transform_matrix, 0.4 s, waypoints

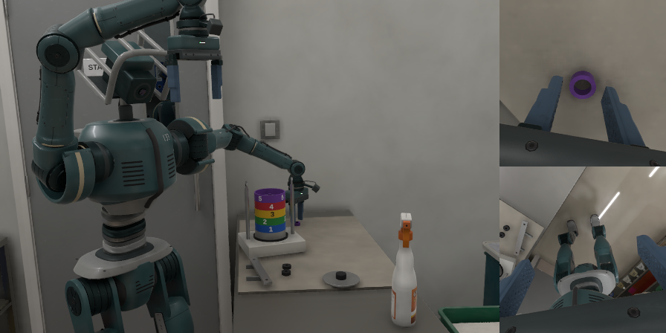R 408 -83 572, 0 0 -100, 0 -100 0, 110. L 89 737 38, 0 0 -100, 1 -100 0, 43. Base. Camera 1156 -792 601, -64 75 -18, 76 64 -3
right matrix: 1.000 -0.001 0.001 0.408 -0.001 -1.000 0.000 -0.083 0.001 0.000 -1.000 0.572; gripper: 0.110
left matrix: 1.000 0.012 -0.002 0.089 0.012 -1.000 -0.002 0.737 -0.002 0.002 -1.000 0.038; gripper: 0.043
base: 0.000 0.000 0.000

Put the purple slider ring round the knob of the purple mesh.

right matrix: 1.000 -0.002 0.000 0.408 -0.002 -1.000 0.001 -0.084 0.000 -0.001 -1.000 0.572
left matrix: 1.000 0.013 -0.002 0.089 0.013 -1.000 -0.001 0.737 -0.002 0.001 -1.000 0.025
